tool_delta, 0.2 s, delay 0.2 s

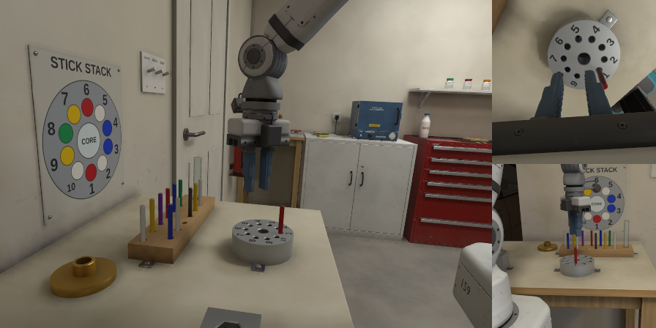R 27 148 546, 0 100 -1, 83 0 56, 24. Camera 283, 1 20 98, 100 -5 0

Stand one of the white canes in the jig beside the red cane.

R558425499501501500500
